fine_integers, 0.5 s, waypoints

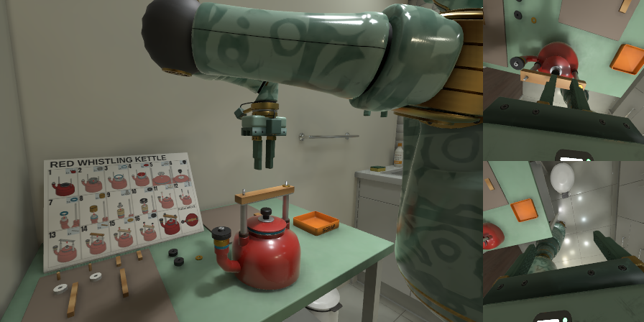R 381 -297 411, 3 0 -100, -1 -100 0, 110. L 394 221 261, 0 1 -100, 2 -100 -1, 27. Base. Camera -42 570 345, 83 -54 -13, -54 -84 0
38125,-29699,41105,-31364,120,-417,11000,39389,22113,26119,-31320,-372,-44,2695,0,0,0

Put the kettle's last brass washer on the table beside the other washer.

38100,-29684,41037,-31360,113,-420,11000,36241,17316,24725,-31377,-511,72,2696,-2,0,0
